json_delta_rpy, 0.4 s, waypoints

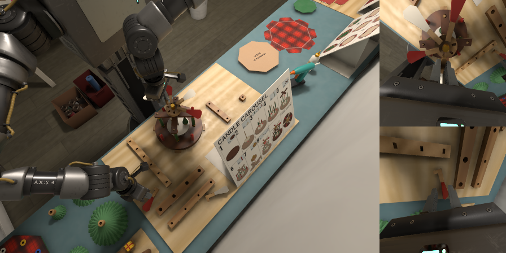R 485 -391 86, 24 5 -97, 95 18 24, 26. L 348 -86 255, 0 0 -100, 39 -92 0, 11. Base. Camera 712 -303 877, -31 28 -91, 77 63 -7

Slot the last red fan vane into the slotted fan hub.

{"right": {"position": {"x": -0.3, "y": -0.2, "z": 0.1}}, "left": {"position": {"x": 0.2, "y": -0.5, "z": -4.7}, "rotation": {"roll": -0.1, "pitch": -0.1, "yaw": -0.2}, "grip": 0.00}}
